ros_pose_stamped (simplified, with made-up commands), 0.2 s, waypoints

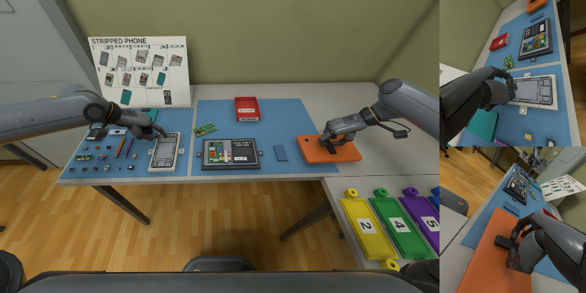R 525 -416 842, 0 2 -100, 16 99 2, 7, tips 17 30 108, 25 62 109, 6 45 63, -13 42 57. L 512 254 887, -4 5 -100, -60 80 7, 0, tips 35 -77 95, 30 -110 121, 6 -40 65, -13 -38 59. Base. Head 0 52. Camera 126 -1 1338, 62 0 -78, -1 -100 0
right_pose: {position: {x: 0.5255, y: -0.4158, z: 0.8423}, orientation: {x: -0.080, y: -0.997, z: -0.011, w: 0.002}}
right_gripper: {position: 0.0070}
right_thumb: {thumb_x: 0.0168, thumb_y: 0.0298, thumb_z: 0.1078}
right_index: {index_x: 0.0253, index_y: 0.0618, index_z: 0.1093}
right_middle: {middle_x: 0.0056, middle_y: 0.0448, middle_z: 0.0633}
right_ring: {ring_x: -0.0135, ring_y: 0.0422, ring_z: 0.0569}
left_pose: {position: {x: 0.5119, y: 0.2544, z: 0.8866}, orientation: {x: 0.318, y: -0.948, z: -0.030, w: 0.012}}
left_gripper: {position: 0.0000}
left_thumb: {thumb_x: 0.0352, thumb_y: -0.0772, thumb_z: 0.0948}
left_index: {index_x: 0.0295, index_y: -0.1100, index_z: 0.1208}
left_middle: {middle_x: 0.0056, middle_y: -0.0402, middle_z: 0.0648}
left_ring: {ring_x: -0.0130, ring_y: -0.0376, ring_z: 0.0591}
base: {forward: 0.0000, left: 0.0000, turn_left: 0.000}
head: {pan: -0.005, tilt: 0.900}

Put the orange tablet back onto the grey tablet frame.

right_pose: {position: {x: 0.5257, y: -0.3999, z: 0.8541}, orientation: {x: -0.080, y: -0.997, z: -0.011, w: 0.002}}
right_gripper: {position: 0.0000}
right_thumb: {thumb_x: 0.0191, thumb_y: 0.0447, thumb_z: 0.1013}
right_index: {index_x: 0.0243, index_y: 0.0471, index_z: 0.1008}
right_middle: {middle_x: 0.0056, middle_y: 0.0448, middle_z: 0.0632}
right_ring: {ring_x: -0.0133, ring_y: 0.0419, ring_z: 0.0572}
left_pose: {position: {x: 0.5116, y: 0.2544, z: 0.8867}, orientation: {x: 0.318, y: -0.948, z: -0.030, w: 0.012}}
left_thumb: {thumb_x: 0.0357, thumb_y: -0.0772, thumb_z: 0.0948}
left_index: {index_x: 0.0295, index_y: -0.1097, index_z: 0.1208}
left_middle: {middle_x: 0.0056, middle_y: -0.0399, middle_z: 0.0654}
left_ring: {ring_x: -0.0128, ring_y: -0.0375, ring_z: 0.0596}
base: {forward: 0.0001, left: 0.0000, turn_left: 0.000}
head: {pan: -0.006, tilt: 0.897}
